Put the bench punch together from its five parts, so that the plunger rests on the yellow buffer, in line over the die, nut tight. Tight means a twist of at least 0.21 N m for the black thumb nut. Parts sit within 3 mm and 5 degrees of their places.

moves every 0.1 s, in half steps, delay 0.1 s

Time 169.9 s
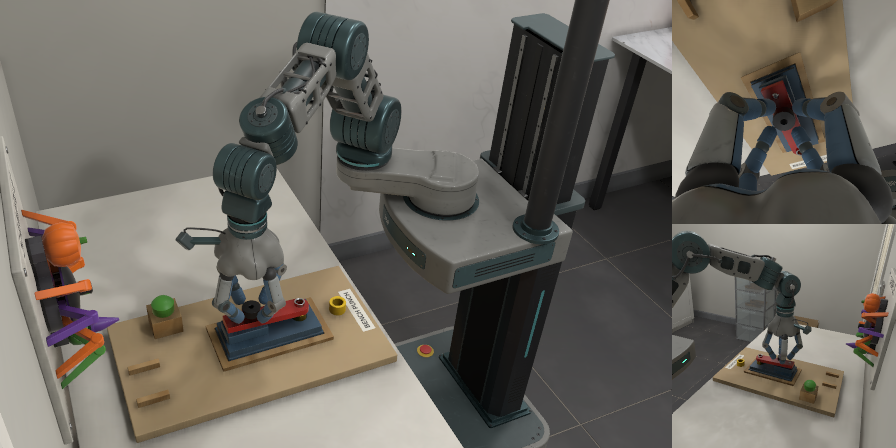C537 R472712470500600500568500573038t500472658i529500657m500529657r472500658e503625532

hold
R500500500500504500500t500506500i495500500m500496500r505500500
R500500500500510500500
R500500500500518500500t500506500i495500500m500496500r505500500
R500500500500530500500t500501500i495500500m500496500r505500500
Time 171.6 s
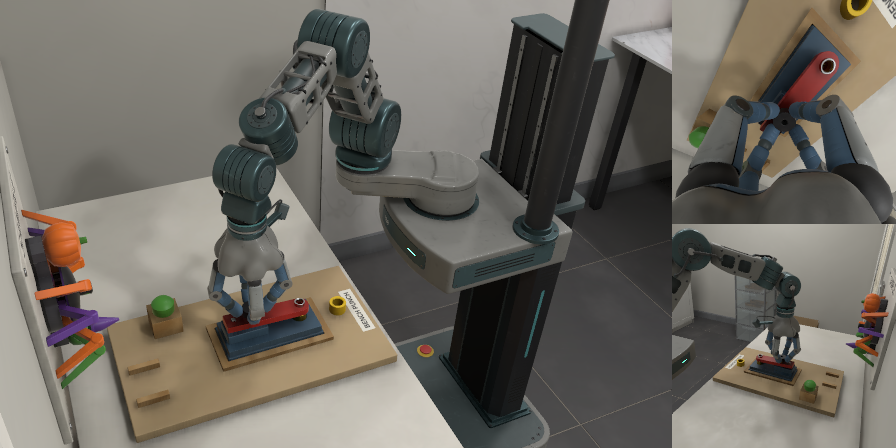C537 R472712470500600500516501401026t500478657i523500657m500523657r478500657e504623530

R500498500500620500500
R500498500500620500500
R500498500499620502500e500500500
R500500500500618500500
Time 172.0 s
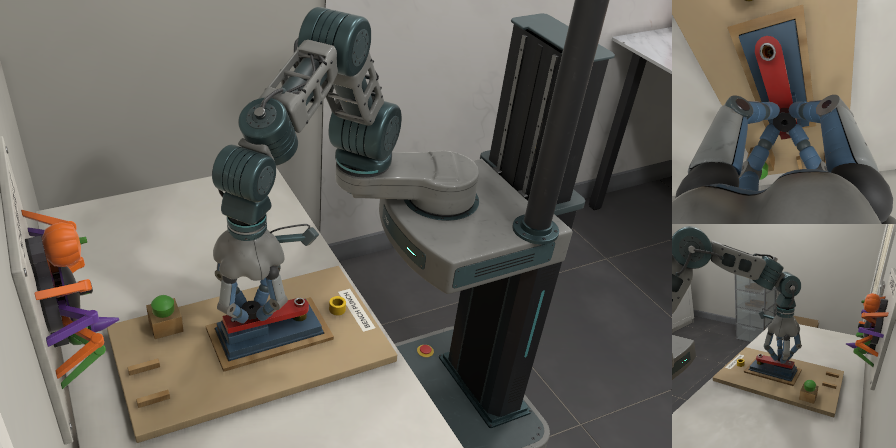C537 R472713470500600501434500425026t500478657i523500657m500523657r478500657e504622530

R498498499500618500500
R498498499500620500500
R500500500499620502500
R500500500499618502500
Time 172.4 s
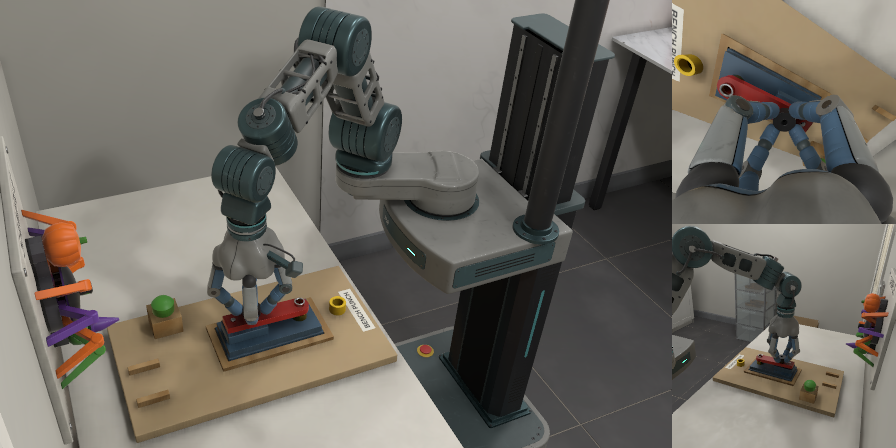C537 R472713470500600501400500502026t500478657i523500657m500523657r478500657e504622529

R498498499500618500500
R497498500500620500500
R499500502500620500500e499500502
R499500502500620500500
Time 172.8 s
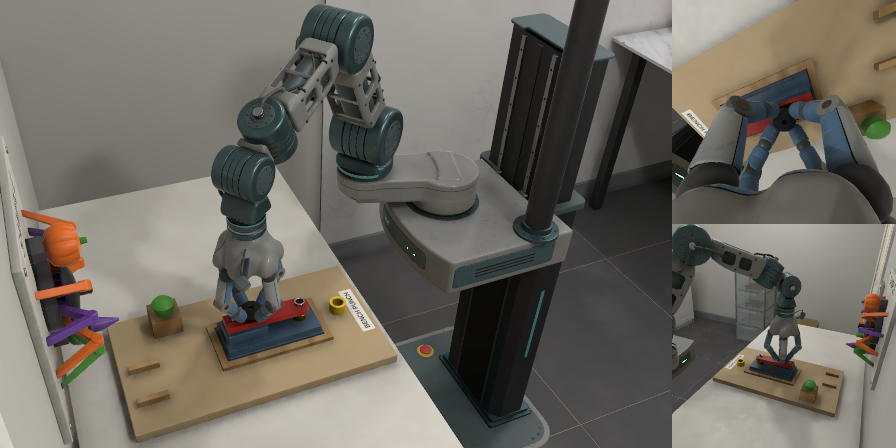C537 R472713470500600500437500577026t500478657i523500657m500523657r478500657e505620528

R499498502500618500500
R500500500500612500500
R500498500500572500500
hold
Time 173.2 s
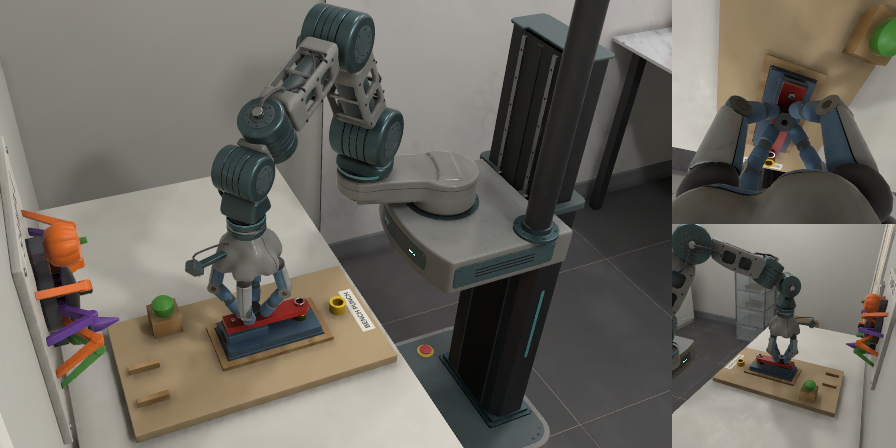C537 R472713470500600500517500599026t500478657i523500657m500523657r478500657e505620528

hold
hold
hold
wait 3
R500498500500496500500t500507497i490500496m500490496r510500495
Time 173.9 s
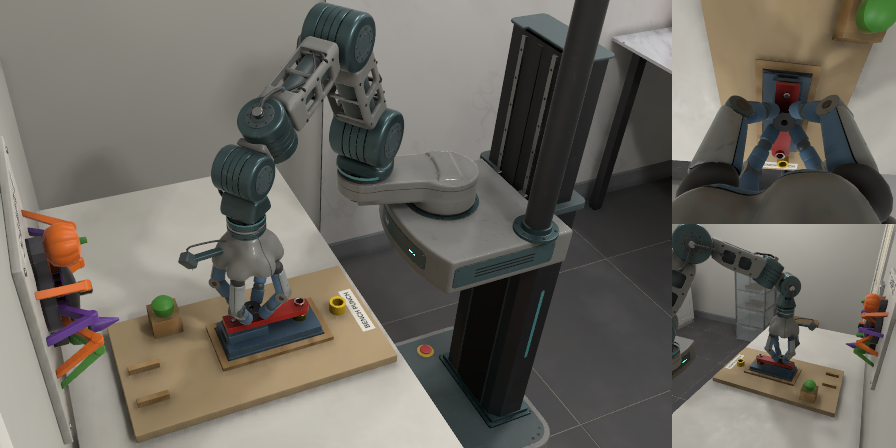C537 R472713470500600500528500596026t500478657i523500657m500523657r478500657e505620528

R500498500500486500500t500499500i501500500m500501500r499500500
R500496500500446500500t500498500i502500500m500502500r498500500
R502496501500404500500t500496500i504500500m500504500r496500500
R500496503500382500500t500496500i504500500m500504500r496500500
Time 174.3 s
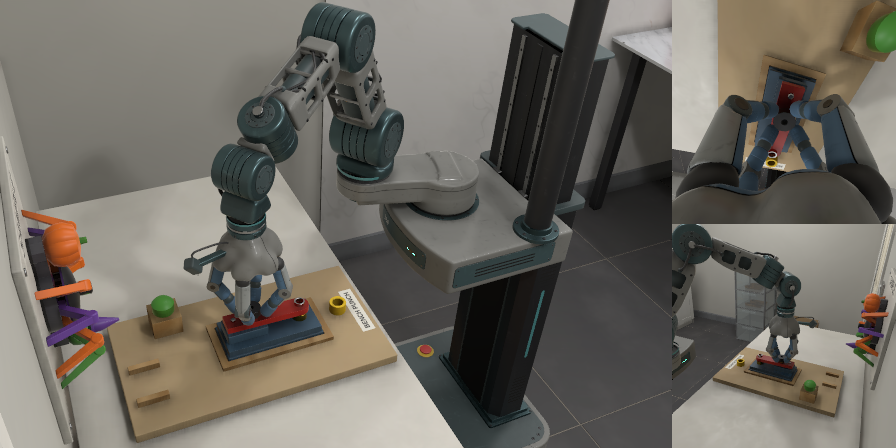C537 R472712470500600500501500600030t500476658i525500657m500526657r475500658e505620528

R499498502500378500500m500502500
R500500500500380500500t500498500i501500500
R500500500500380500500e494510505
R500500500500378500500t500499500
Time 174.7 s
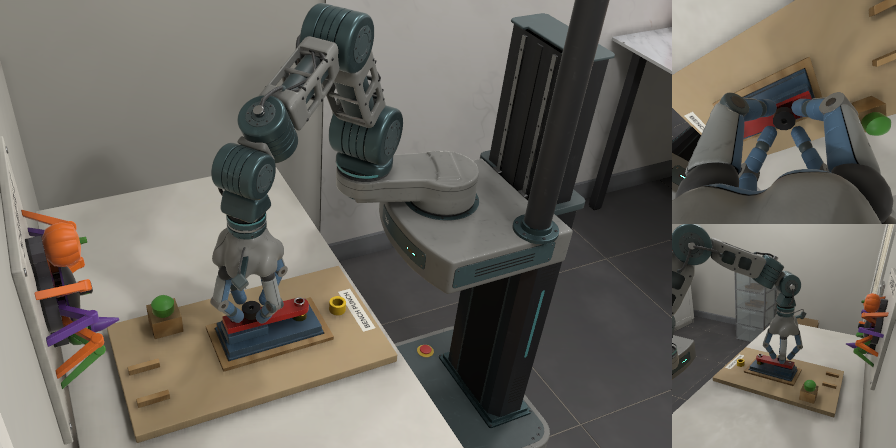C537 R472712470500600500424500565037t500472658i528500657m500528657r472500658e505620529

R499500502500378500500i501500500
R500500500500380500500
R500500500500380500500
R500500500500378500500
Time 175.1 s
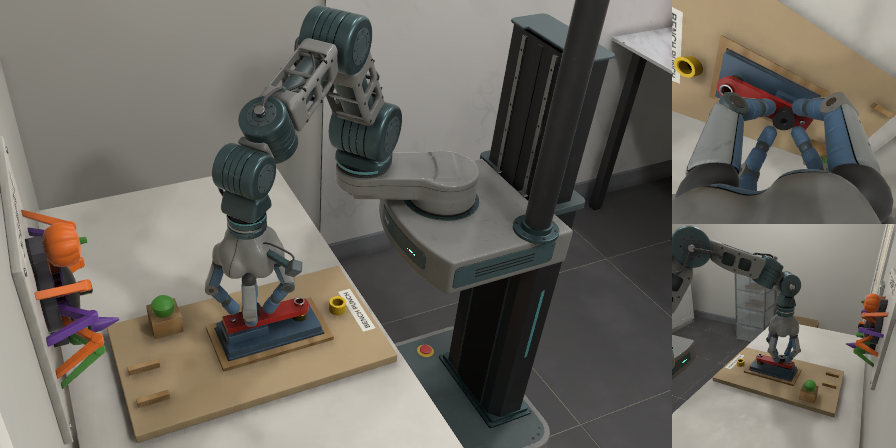C537 R472712470500600500402500481037t500472658i529500658m500528657r472500658e504622530

R500500500500378500500
R500500500501380498500
R500498500500380500500
R500500500500378500500
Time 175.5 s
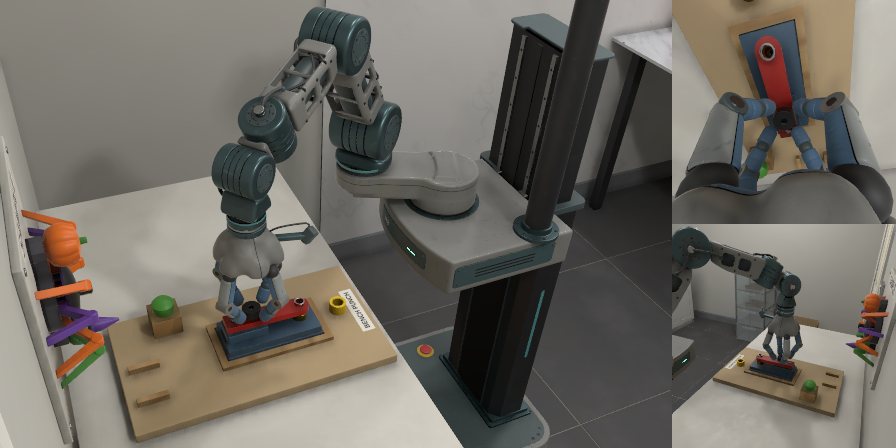C537 R472712470500600500453500412037t500472658i529500658m500528657r472500658e504622530

R500500500500378500500e498508506
R500500500500380500500
R500500500500380500500
R501500498500378500500
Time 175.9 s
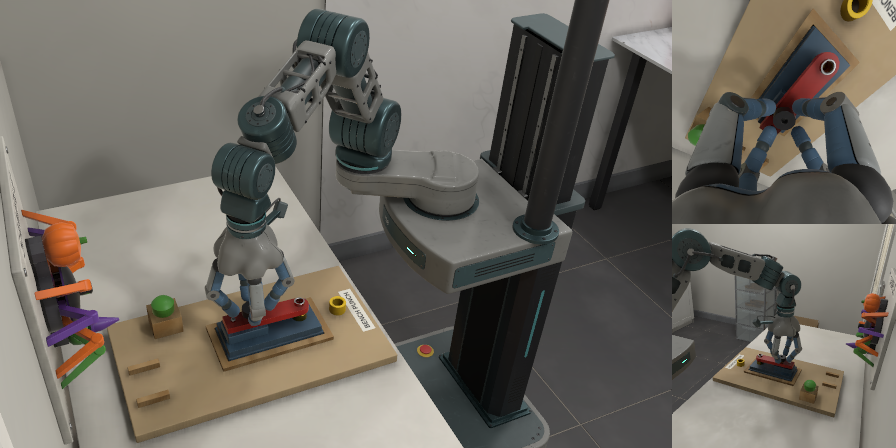C537 R472712470500600500539500408037t500472658i529500658m500528657r472500658e504623531

R501500498500378500500
R499498502500380500500
R500498503499380502500
R500500500499378502500
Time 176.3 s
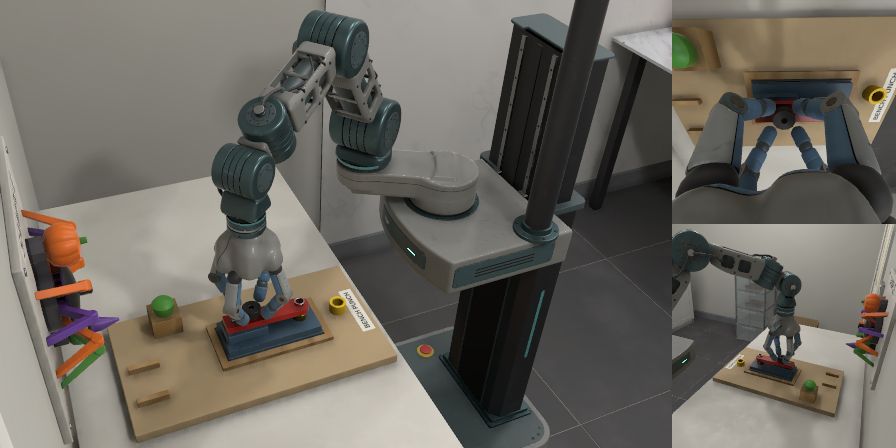C537 R472712470500600500596500472037t500472658i529500658m500528657r472500658e503624531

R500502500500378500500
R500502500500380500500e496510502
R500502500500388500500
R500502503500428500500
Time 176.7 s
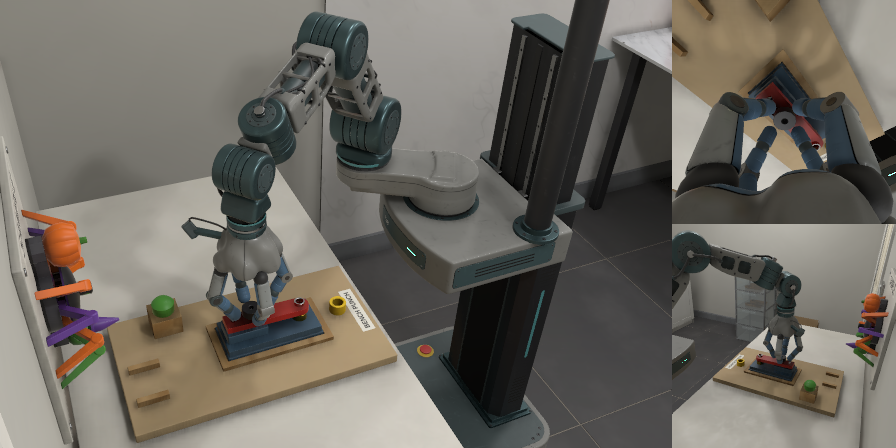C537 R472712470500600500583500556037t500472658i529500658m500528657r472500658e503625532

R500502500500472500500
hold
hold
R500500500500506500500t500506500i495500500m500495500r506500500
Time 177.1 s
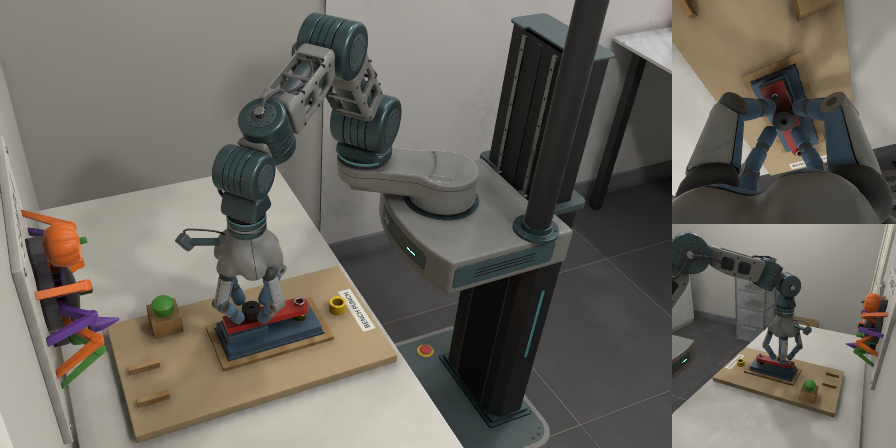C537 R472712470500600500568500573037t500472658i529500658m500528657r472500658e503625532

R501500498500510500500
R501500498500518500500t500506500i495500500m500495500r506500500
R500498500500530500500t500501500i495500500m500495500r506500500
R500500500500562500500t500504498i495500498m500495498r506500498
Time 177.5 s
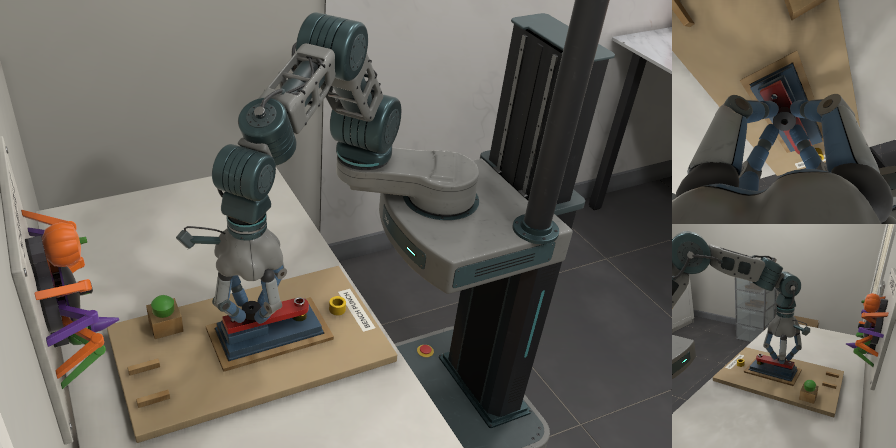C537 R472712470500600500575500566029t500476658i525500658m500524658r477500658e503625531

R500500500500594500500t500509495i487500494m500488494r513500493
R500500500500610500500t500514493i480500490m500481490r519500489
R500500500500614500500i480500489m500481490r520500489
R500498500500614500500i480500490r519500490
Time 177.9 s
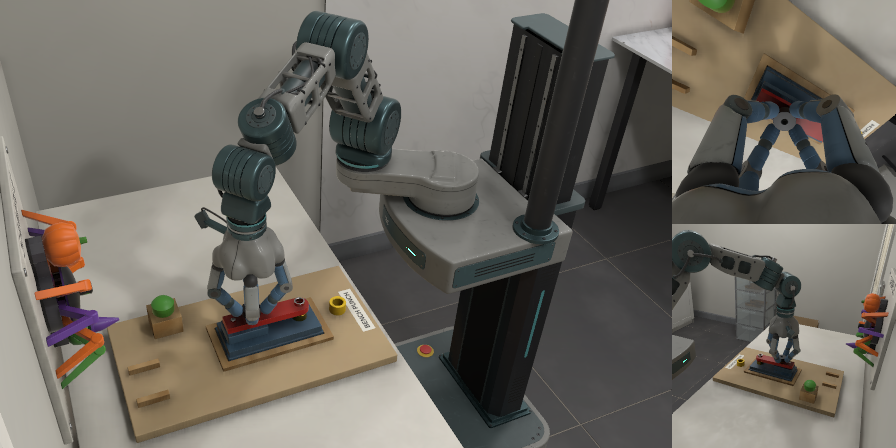C537 R472713470500600500600500504026t500478657i524500658m500523657r478500657e503624531

R502498501500614500500e500502500
R502498501500614500500i481500490
R502498501500614500500
R500498500501612498500
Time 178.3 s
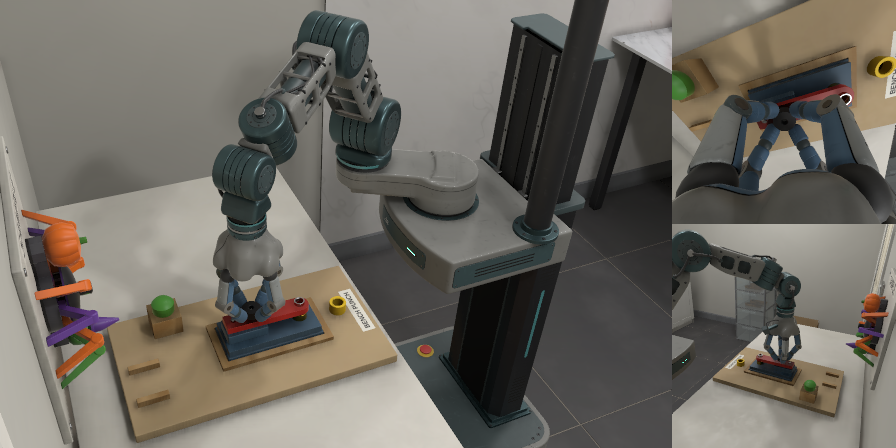C537 R472713470500600500570500428026t500478657i523500657m500523657r478500657e503624531

R502498501501612498500
R502498501500614500500
R503498500502614501500
R501498498500614500500
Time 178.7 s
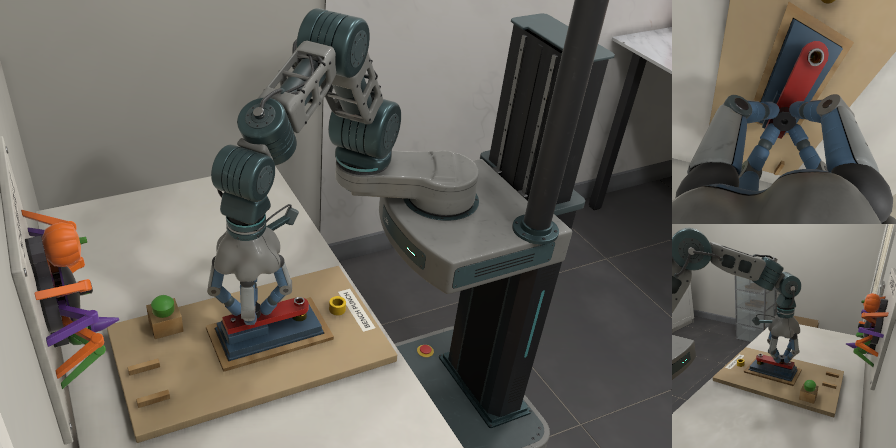C537 R472713470500600500484500401026t500478657i523500657m500523657r478500657e504623530

R501498498500614500500
R501498498500612500500e499502502
R501498498500612500500
R501498498500614500500
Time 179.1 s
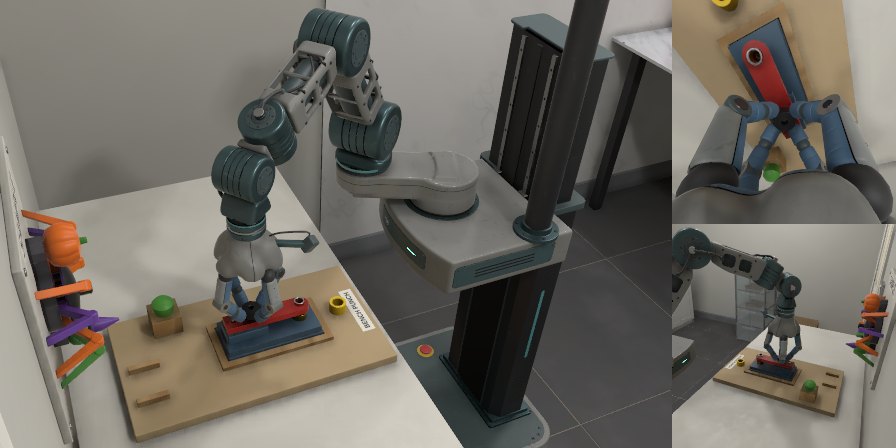C537 R472713470500600501422501437026t500477657i523500657m500523657r478500657e504623530

R501498498500614500500
R501498498500614500500
R501498498499614502500
R500498497499614502500
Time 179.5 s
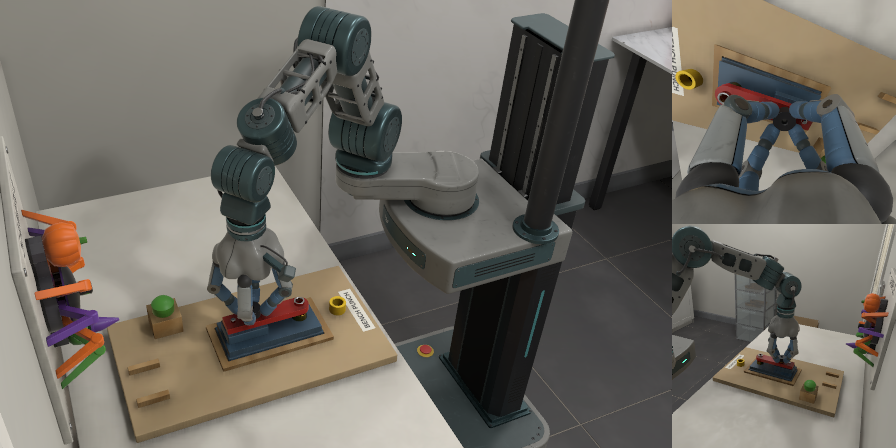C537 R472713470501600501401500515026t500478657i523500657m500523657r478500657e504622529

R498498499500606500500
R498498499498566499500
R498498499499526502500
hold
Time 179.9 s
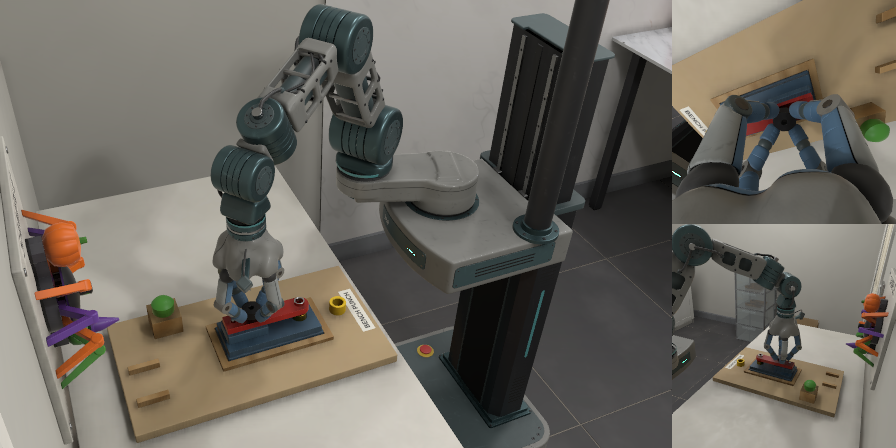C537 R472713470501600500427501569026t500478657i523500657m500523657r478500657e505621529

R498498499500500500500
hold
hold
R498498499500526500500
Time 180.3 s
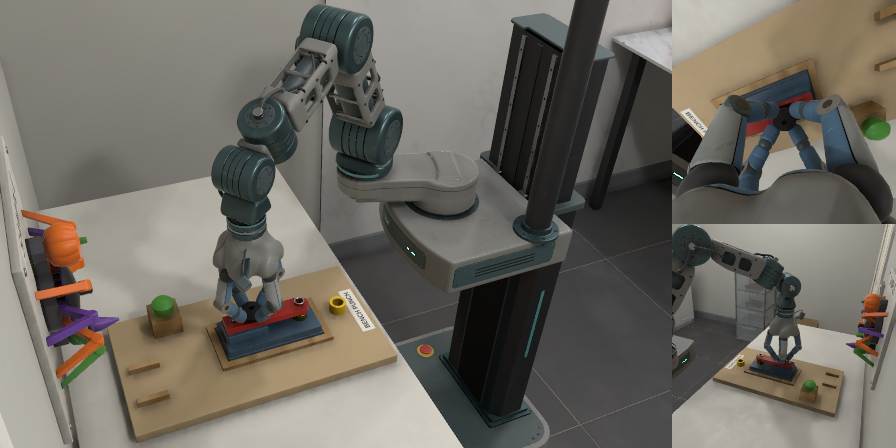C537 R472713470500600500428500569026t500478657i523500657m500523657r478500657e505621528

R498498499500552500500
R498498499500564500500
R500498500499560502500e499502504
R500498500499540502500
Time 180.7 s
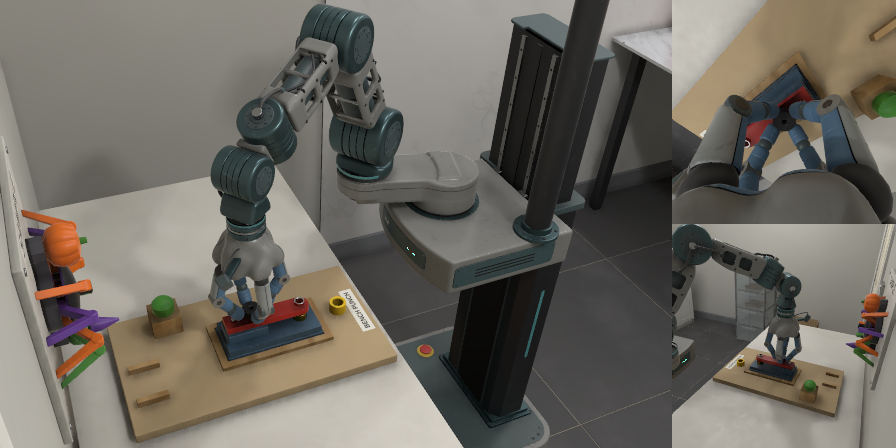C537 R472713470501600500456500590025t500478657i523500657m500523657r478500657e505620528

hold
hold
hold
Rt500506498i491500496m500490496r510500496
R500496500t500501500i499500500m500501500r501500500
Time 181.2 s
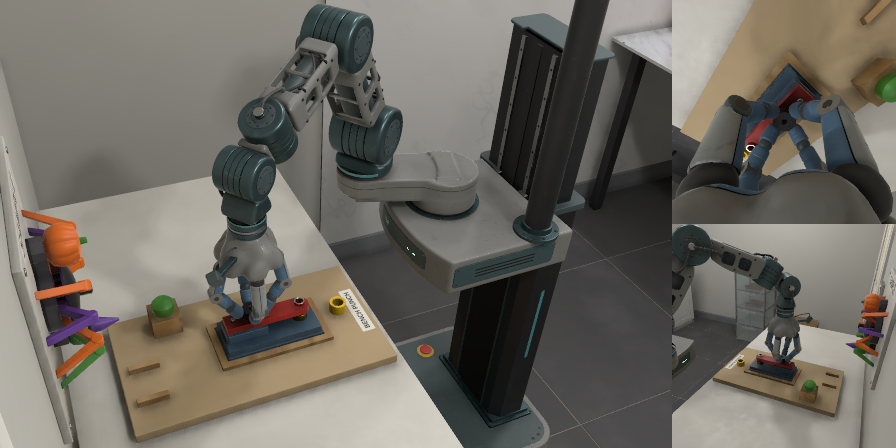C537 R472713470500600500466500594025t500478657i523500657m500523657r478500657e505621529

R500492500t500498500i502500500m500502500r498500500
R500490500t500496500i504500500m500504500r496500500
R500478500t500489500i511500500m500510500r489500499
R505470504500498500500t500488500i511500500m500511500r487500499
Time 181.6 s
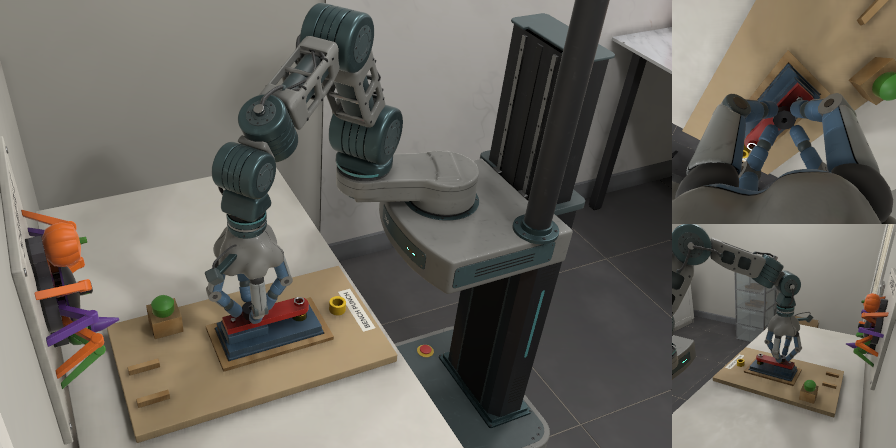C537 R472711470500600500466500594033t500474657i526500657m500526657r475500658e505620529

R530468517492484504500r491500500
R557474534486468509500i504500500
R577488548481454516500
R584508551478444521500
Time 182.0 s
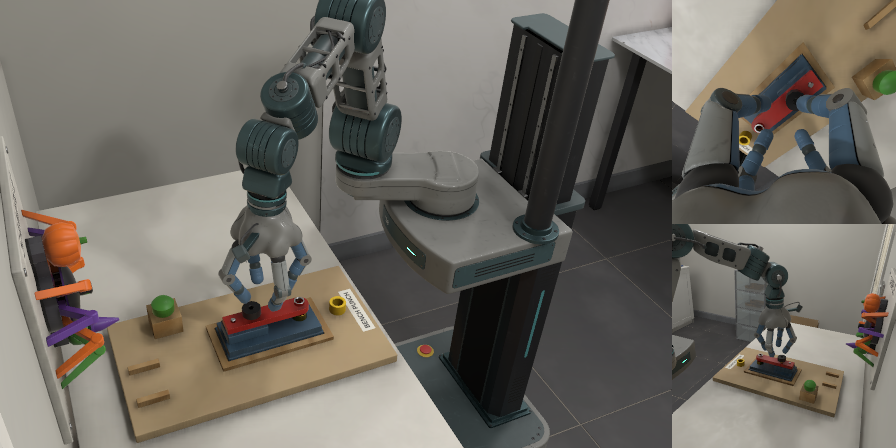C537 R480705475495600492452505588053t500464657i536500657m500536657r464500657e510616538

R585524549478440524500
R584530551480442525500
R583538550485446524500
R578544549492452521500
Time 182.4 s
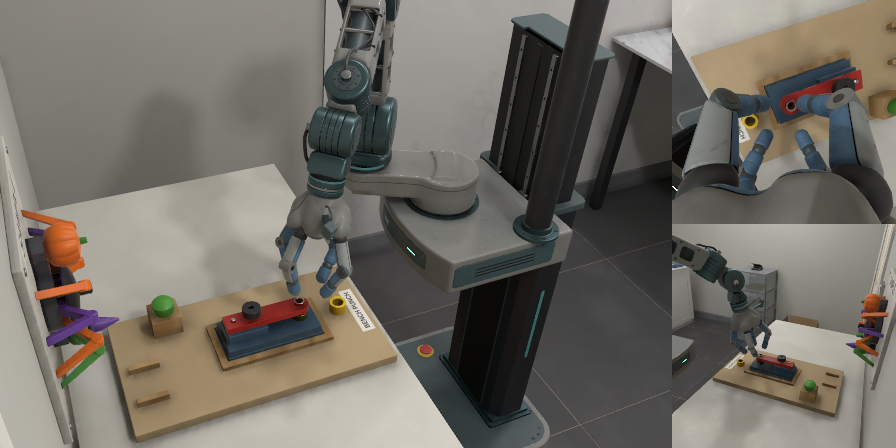C537 R498710484485595472419504559054t500464657i536500657m500536657r464500658e520612561

R564544538498470513500e506500526
R544538524502488504500e507500500
R524522515e507500493
R508508503
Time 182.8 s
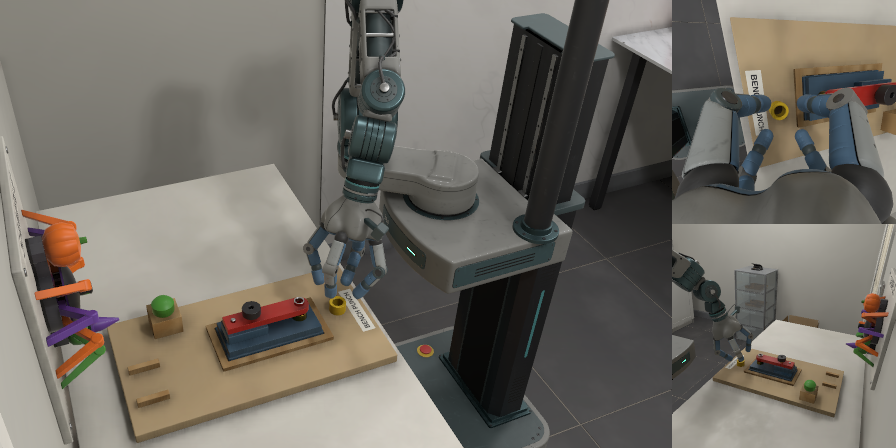C537 R510719492482593468409497542054t500464657i536500657m500536657r464500658e522612568

hold
hold
hold
R500500500
R500502500
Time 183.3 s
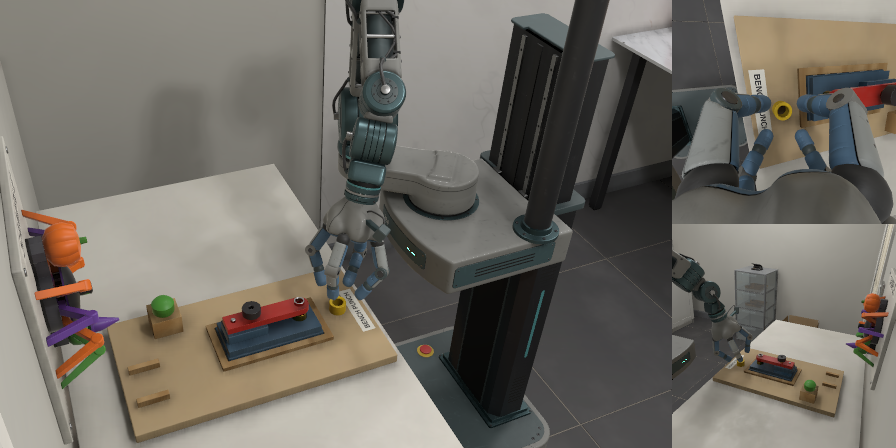C537 R510719492483593468410498542054t500464657i536500657m500536657r464500658e522612568

hold
R501502498
hold
hold
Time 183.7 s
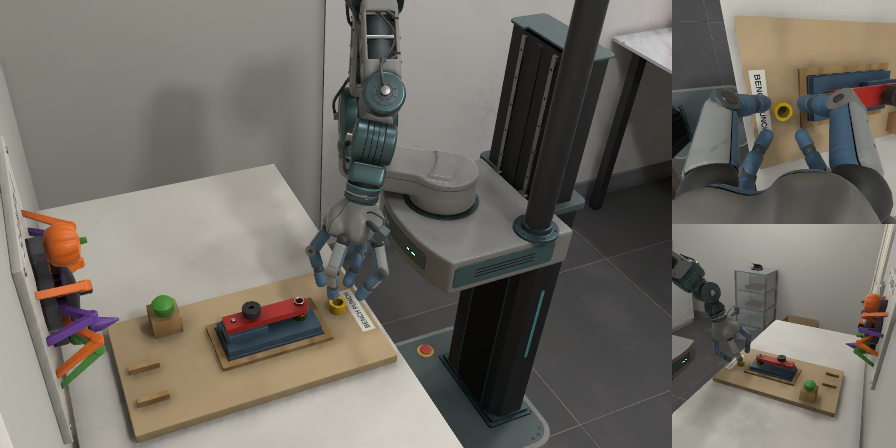C537 R510719491483593468410498543054t500464657i536500657m500536657r464500658e522612567

hold
R498500499504498498500t500504500i496500500m500496500r505500500
R496502495509498494500
R494506491516500492500t500504500i496500500m500496500
R494508491520500490500t500501500r503500499
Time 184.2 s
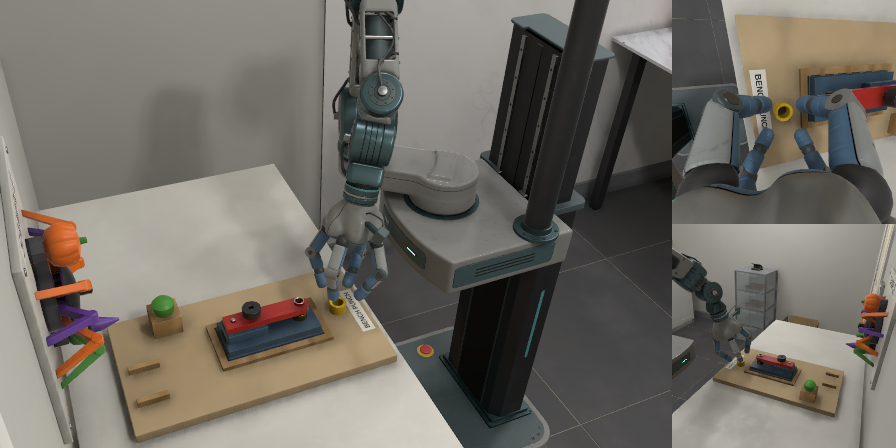C537 R510719491485594471409498542048t500467657i534500657m500534657r467500658e522612566

R496510492521500488500t500505499i492500498m500492498r509500497
R496510492521500488500t500501499i498500499m500498499r503500499
R496510492520500490500t500506498i492500497m500491497r509500497
R497510493520498490500t500499501i502500501m500502501r496500501
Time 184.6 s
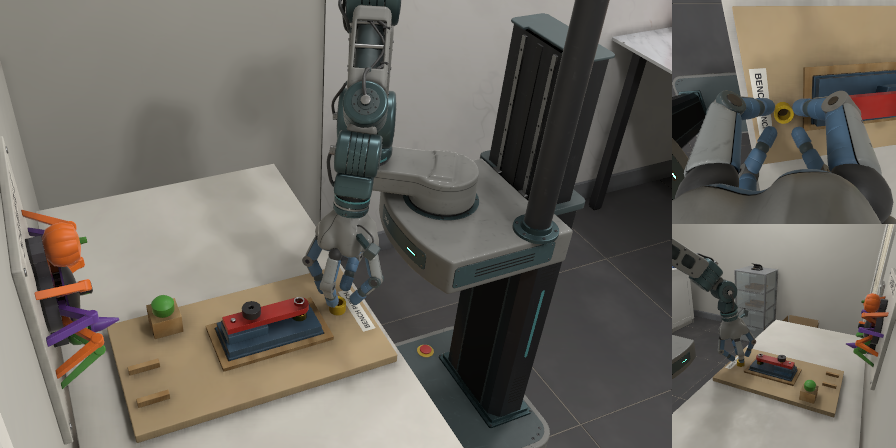C537 R509721490493599485409500542039t500470656i528500656m500528656r473500656e520613556

R498510496519498491500i503500502r495500502
R497510498516500492500
R498512499
R500512500
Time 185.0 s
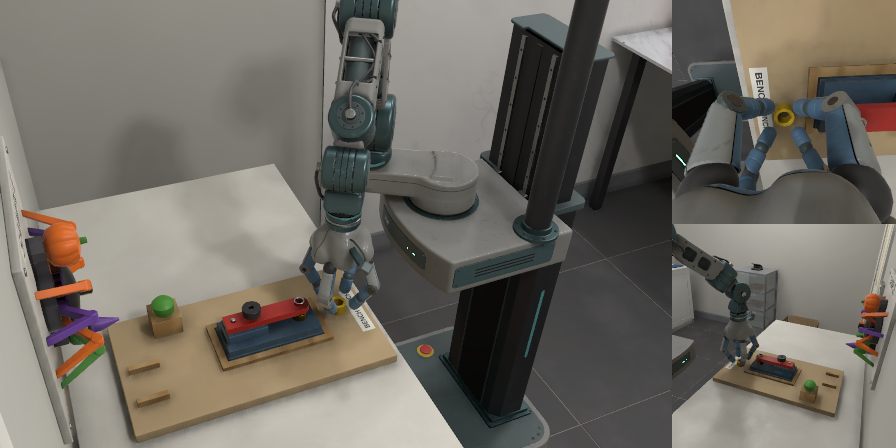C537 R508724489500600499409500541040t500470657i530500657m500529657r471500657e518615547

R502510501
R500508500
hold
hold
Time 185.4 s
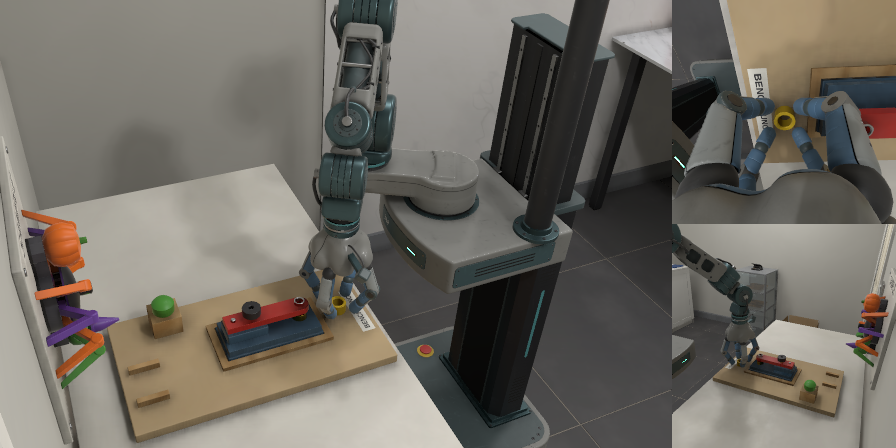C537 R508726489500600500409500541041t500470657i530500657m500530657r470500657e517615545

hold
Rt500505500i495500500m500496500r505500500
hold
Rt500505500i495500500r505500500
Rt500505500i495500500m500496500r505500500
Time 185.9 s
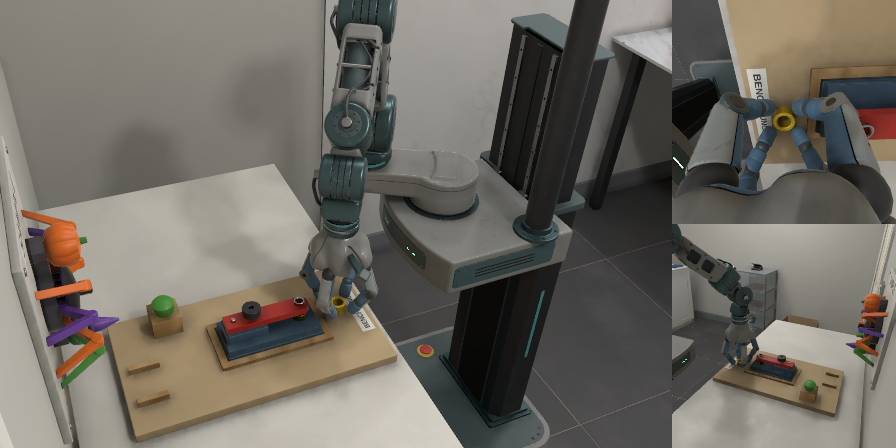C537 R508726489500600499409500541035t500473657i527500658m500527657r473500658e517616545

Rt500505500i495500500m500496500r505500500
Rt500505500i495500500m500496500r505500500
Rt500501500i499500500m500499501r501500500
Rt500503498i494500497m500495498r506500497
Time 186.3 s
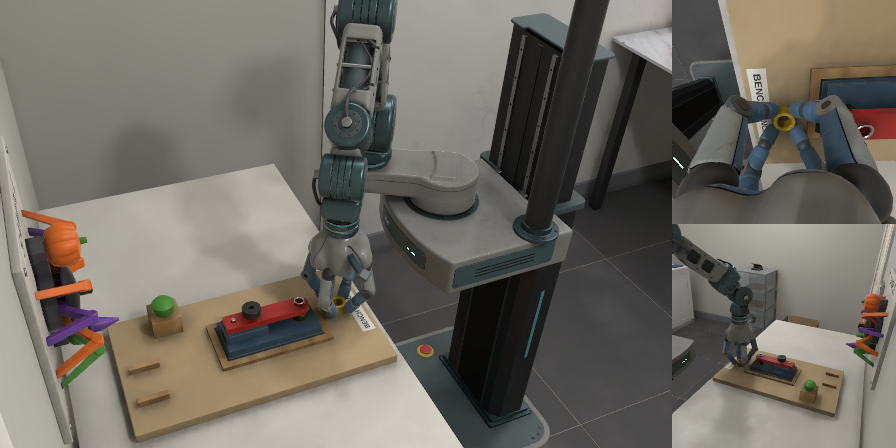C537 R508726489500600499409500541027t500478658i523500658m500524657r477500658e517615545

Rt500507496i488500494m500489495r512500494
Rt500510495i484500492m500485492r516500492
R500496500m500486493
R500486500
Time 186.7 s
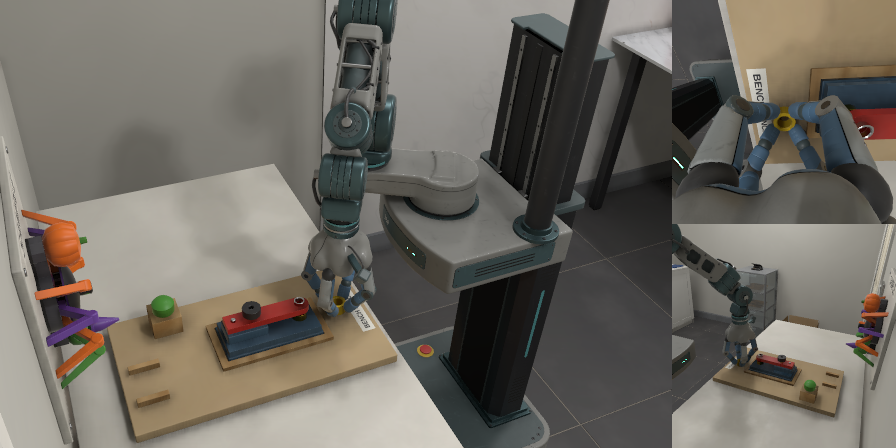C537 R508726489500600499409500541024t500479657i522500657m500523657r478500657e517616545

R498472499
R492454494
R481442489
R466436478
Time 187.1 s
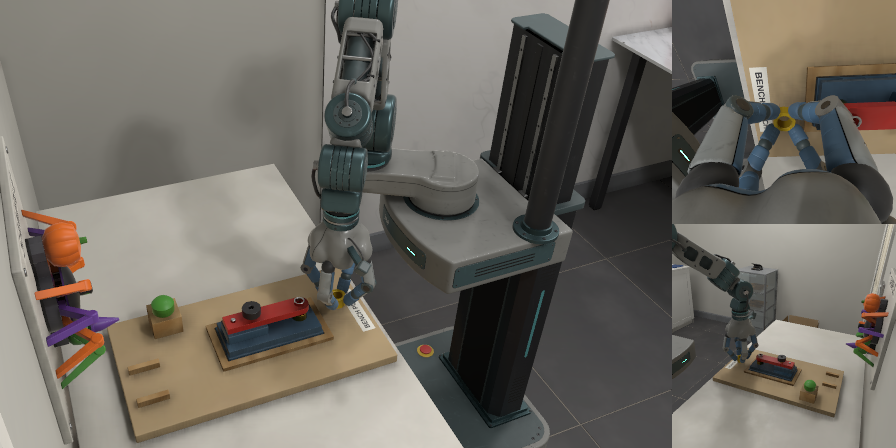C537 R508720489500600499409500541024t500479657i521500657m500522657r479500657e518614548

R454440472
R446454466
R446472466
R455496473502500501500
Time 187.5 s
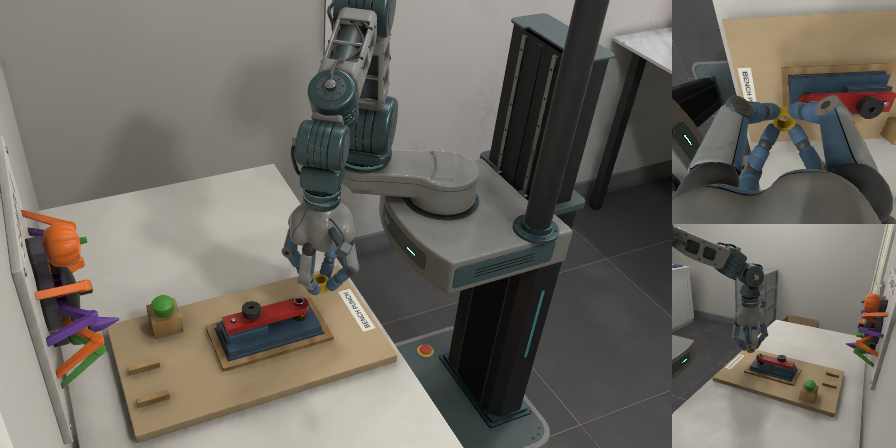C537 R499708483500600499409501541024t500479657i521500657m500522657r479500657e516614547

R470512481
R485516489
R495512496
R500506500
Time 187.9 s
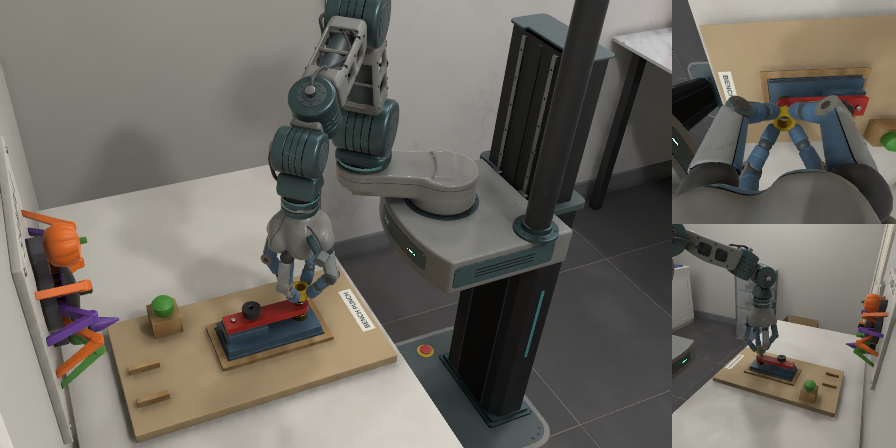C537 R492709479500600500409500541024t500479657i521500657m500522657r479500657e513616542

R502504501
hold
hold
R500500500
